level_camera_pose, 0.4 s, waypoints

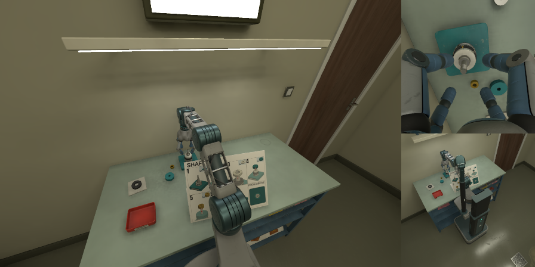R -95 587 687, 0 100 -1, -59 -1 -81, 69, tips 0 -44 157, 44 0 158, 0 44 157, -45 0 158. Base. Camera 726, 0 56 83, 100 0 0
R476647422500600499441499419069t500500500i500500500m500500500r500500500 B500500500

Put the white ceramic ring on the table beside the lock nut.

R478660424500600500441500419070m500501500r499500500
